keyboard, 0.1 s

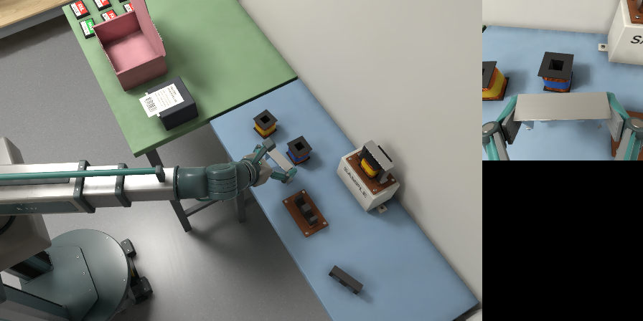R 64 978 522, 64 55 53, 64 0 -77, 85. Camera 1060, -4 88 47, 100 4 0

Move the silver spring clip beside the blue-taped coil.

> f1 x10
